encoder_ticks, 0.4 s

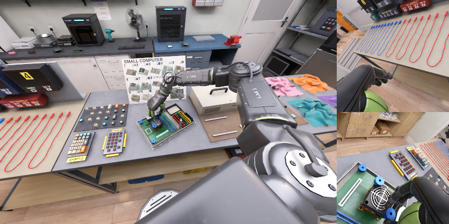R joints 92 46 -109 84 -49 57 105, 487 -176 80, 0 0 -100, -9 100 0, 14, tips 13 30 124, 24 59 125, 6 59 125, -10 41 57, -21 41 52. L joints -11 66 40 129 54 -104 48, 349 470 219, 0 0 -100, -82 -57 1, 96, tips 15 12 123, 21 -106 124, 4 -106 125, -13 -107 122, -28 -104 102. Torso joints 466. Base. Head -28 48. Camera 92 -36 573, 59 -32 -74, -47 -88 0
3092,2566,803,2998,1491,2694,3246,14,13,30,124,24,59,125,6,59,125,-10,41,57,-21,41,52,1920,2798,2504,3517,2665,868,2589,96,15,12,123,21,-106,124,4,-106,125,-13,-107,122,-28,-104,102,466,0,0,2048,1729,2593

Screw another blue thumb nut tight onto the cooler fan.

3063,2482,842,2867,1514,2897,3008,29,14,22,124,24,68,125,6,69,125,-10,41,59,-21,41,55,1920,2798,2503,3516,2664,868,2588,96,15,12,123,21,-106,124,4,-106,125,-13,-107,122,-28,-104,102,466,0,0,2048,1729,2593
